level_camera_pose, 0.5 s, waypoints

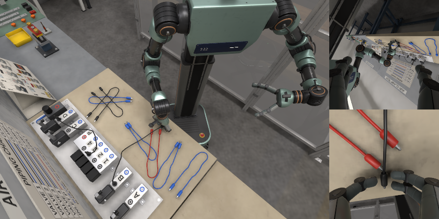R 9 948 451, 3 100 7, -65 -3 76, 24, tips 0 -21 130, 12 20 131, -12 20 131. L 465 717 486, -93 35 13, 1 36 -93, 126, tips 0 75 145, 12 -74 147, -12 -74 147. Base. Camera 1780, 2 86 51, 100 -2 0
R502737363503600507435497576024t500500500i500500500m500500500 L616679371407535513501536407126t500500500i500500500m500500500 B500500500

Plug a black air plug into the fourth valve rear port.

R502739363495600500436497576024
